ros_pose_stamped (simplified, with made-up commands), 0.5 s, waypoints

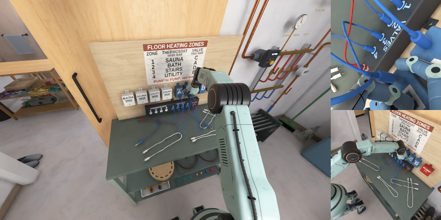R 704 -198 177, 40 2 -92, 91 4 40, 39, tips 0 29 102, 25 11 143, -24 11 143. Base. Camera 52 187 685, 72 -21 -66, -28 -96 0
pose: {position: {x: 0.7043, y: -0.1980, z: 0.1765}, orientation: {x: 0.678, y: 0.706, z: 0.149, w: 0.142}}
gripper: {position: 0.0385}
thumb: {thumb_x: 0.0000, thumb_y: 0.0287, thumb_z: 0.1018}
index: {index_x: 0.0247, index_y: 0.0108, index_z: 0.1434}
middle: {middle_x: -0.0238, middle_y: 0.0109, middle_z: 0.1429}
base: {forward: 0.0000, left: 0.0000, turn_left: 0.000}

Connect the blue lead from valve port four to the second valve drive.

pose: {position: {x: 0.6855, y: -0.1984, z: 0.1840}, orientation: {x: 0.691, y: 0.696, z: 0.139, w: 0.134}}
gripper: {position: 0.0432}
thumb: {thumb_x: 0.0000, thumb_y: 0.0286, thumb_z: 0.1019}
index: {index_x: 0.0246, index_y: 0.0104, index_z: 0.1436}
middle: {middle_x: -0.0272, middle_y: 0.0152, middle_z: 0.1451}
base: {forward: -0.0003, left: 0.0001, turn_left: 0.000}
